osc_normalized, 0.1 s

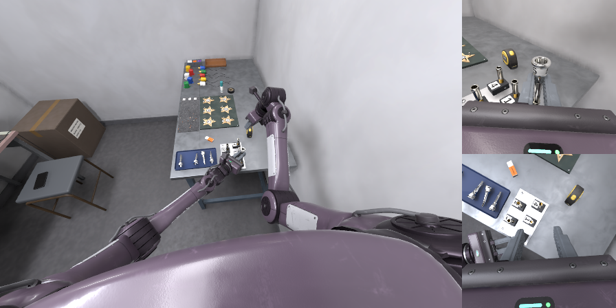R 640 -207 1077, 37 19 -91, 50 -87 2, 47. L 584 -159 925, 63 -75 -19, -77 -64 0, 13. Camera 128 -14 1593, 57 -11 -82, -18 -98 0

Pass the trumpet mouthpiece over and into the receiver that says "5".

[0.000, 0.000, 0.000, 0.000, 0.000, 0.000, 0.15, 0.001, 0.002, -0.026, 0.000, 0.000, 0.000, 1.00]
